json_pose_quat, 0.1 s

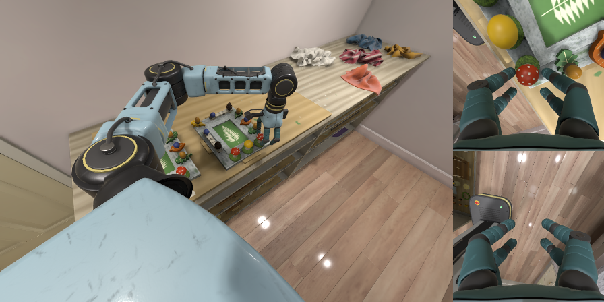R 308 -398 970, 0 0 -100, 19 -98 0, 40, tips 18 -28 131, 19 28 131, -19 28 131, -19 -28 131. L 480 230 913, 0 0 -100, 61 79 0, 39, tips 19 28 131, 19 -28 131, -19 -28 131, -19 28 131. Base. Head 46 53. Camera 104 53 1344, 41 43 -80, 72 -69 0
{"right": {"position": [0.308, -0.398, 0.970], "rotation": [0.000, -0.996, -0.093, -0.002], "gripper": 0.040, "thumb": [0.018, -0.028, 0.131], "index": [0.019, 0.028, 0.131], "middle": [-0.019, 0.028, 0.131], "ring": [-0.019, -0.028, 0.131]}, "left": {"position": [0.480, 0.230, 0.913], "rotation": [0.000, 0.321, 0.947, 0.000], "gripper": 0.039, "thumb": [0.019, 0.028, 0.131], "index": [0.019, -0.028, 0.131], "middle": [-0.019, -0.028, 0.131], "ring": [-0.019, 0.028, 0.131]}, "base": [0.000, 0.000, 0.000], "head": [0.804, 0.929]}

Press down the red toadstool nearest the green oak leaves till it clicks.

{"right": {"rotation": [0.000, -0.996, -0.093, -0.001]}, "left": {"position": [0.480, 0.230, 0.907], "rotation": [0.001, 0.321, 0.947, 0.000], "gripper": 0.040}, "head": [0.802, 0.929]}
